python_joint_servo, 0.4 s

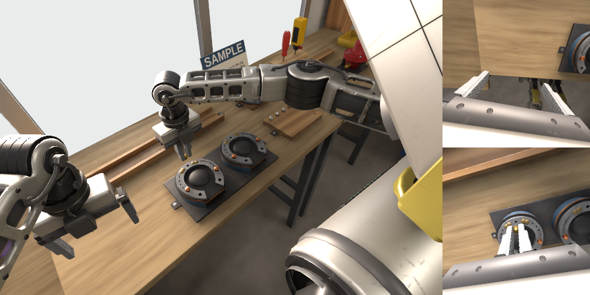R joints 91 -15 -91 42 -89 90 -130, 505 105 102, 0 0 -100, 12 -99 0, 11. L joints 98 78 -85 117 -83 100 -142, 361 344 167, 0 0 -100, -3 -100 0, 110. Torso joints 406. Base. Camera 62 246 582, 60 -35 -72, -56 -83 -6
right.servo_j([1.582, -0.262, -1.591, 0.732, -1.545, 1.566, -2.263])
right.gripper.move(0.011)
left.servo_j([1.710, 1.357, -1.491, 2.039, -1.444, 1.753, -2.480])
left.gripper.move(0.110)
torso.move(0.406)
base.move(0.000, 0.000, 0.000)

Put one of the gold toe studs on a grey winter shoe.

right.servo_j([1.552, -0.262, -1.606, 0.731, -1.558, 1.538, -2.268])
right.gripper.move(0.000)
left.servo_j([1.709, 1.357, -1.491, 2.038, -1.443, 1.753, -2.480])
